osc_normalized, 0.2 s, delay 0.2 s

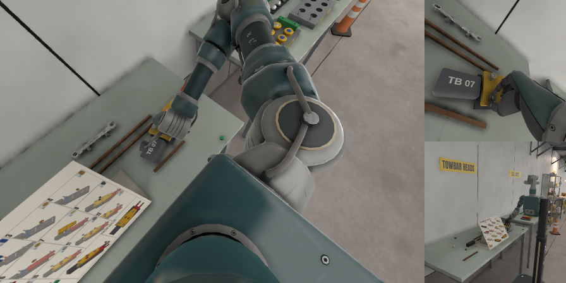R 401 -122 65, 0 0 -100, 100 -9 0, 7, tips 15 32 125, 15 63 126, 6 43 74, -10 40 66, -22 39 59. Base. Head -49 69. Camera 89 -46 637, 23 -27 -93, -76 -65 0

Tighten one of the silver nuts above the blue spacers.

[0.000, 0.000, 0.000, 0.001, 0.001, -0.056, 1.00, 0.002, 0.011, -0.004, 0.004, -0.008, -0.004, 0.000, 0.001, -0.010, 0.000, 0.000, -0.011, 0.000, 0.000, 0.000, 0.000, 0.000, 0.000, 0.000, 0.000]
